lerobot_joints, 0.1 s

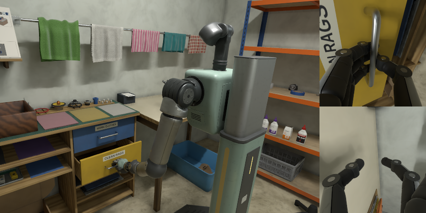R joints 15 14 4 116 -21 -60 28, 699 -284 889, 93 -1 -36, 36 -1 93, 31, tips 0 -25 145, 23 102 129, 0 24 147, -23 103 129. L joints 1 15 -31 67 23 -4 25, 608 229 466, 91 3 -41, -41 0 -91, 0, tips 0 5 143, 23 1 143, 0 -6 147, -23 2 143. Torso joints 573. Base. Camera -523 860 1286, 72 -63 -29, -65 -76 6
{"right_j1.pos": 15.2, "right_j2.pos": 13.6, "right_j3.pos": 3.6, "right_j4.pos": 115.8, "right_j5.pos": -21.4, "right_j6.pos": -60.0, "right_j7.pos": 28.2, "right_grip.pos": 25, "right_thumb_x.pos": 0.0, "right_thumb_y.pos": -25.3, "right_thumb_z.pos": 145.3, "right_index_x.pos": 23.0, "right_index_y.pos": 102.3, "right_index_z.pos": 128.8, "right_middle_x.pos": 0.0, "right_middle_y.pos": 23.7, "right_middle_z.pos": 147.0, "right_ring_x.pos": -23.0, "right_ring_y.pos": 102.7, "right_ring_z.pos": 129.0, "left_j1.pos": 1.2, "left_j2.pos": 14.7, "left_j3.pos": -30.7, "left_j4.pos": 67.5, "left_j5.pos": 23.4, "left_j6.pos": -4.4, "left_j7.pos": 25.1, "left_grip.pos": 0, "left_thumb_x.pos": 0.0, "left_thumb_y.pos": 5.2, "left_thumb_z.pos": 143.4, "left_index_x.pos": 23.0, "left_index_y.pos": 1.4, "left_index_z.pos": 143.3, "left_middle_x.pos": 0.0, "left_middle_y.pos": -6.5, "left_middle_z.pos": 147.5, "left_ring_x.pos": -23.0, "left_ring_y.pos": 1.7, "left_ring_z.pos": 143.1, "t1.pos": 573.1, "forward.pos": 0.0, "left.pos": 0.0, "turn_left.pos": 0.0}

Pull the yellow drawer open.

{"right_j1.pos": 15.2, "right_j2.pos": 13.6, "right_j3.pos": 3.7, "right_j4.pos": 115.9, "right_j5.pos": -21.4, "right_j6.pos": -60.0, "right_j7.pos": 28.2, "right_grip.pos": 25, "right_thumb_x.pos": 0.0, "right_thumb_y.pos": -25.6, "right_thumb_z.pos": 145.3, "right_index_x.pos": 23.0, "right_index_y.pos": 102.4, "right_index_z.pos": 128.7, "right_middle_x.pos": 0.0, "right_middle_y.pos": 24.0, "right_middle_z.pos": 146.9, "right_ring_x.pos": -23.0, "right_ring_y.pos": 102.9, "right_ring_z.pos": 128.8, "left_j1.pos": 0.1, "left_j2.pos": 15.1, "left_j3.pos": -30.7, "left_j4.pos": 69.0, "left_j5.pos": 23.8, "left_j6.pos": -4.8, "left_j7.pos": 24.8, "left_grip.pos": 0, "left_thumb_x.pos": 0.0, "left_thumb_y.pos": -13.4, "left_thumb_z.pos": 132.7, "left_index_x.pos": 23.0, "left_index_y.pos": 5.5, "left_index_z.pos": 140.9, "left_middle_x.pos": 0.0, "left_middle_y.pos": 8.0, "left_middle_z.pos": 140.4, "left_ring_x.pos": -23.0, "left_ring_y.pos": 5.6, "left_ring_z.pos": 141.0, "t1.pos": 573.2, "forward.pos": 0.0, "left.pos": 0.0, "turn_left.pos": 0.0}
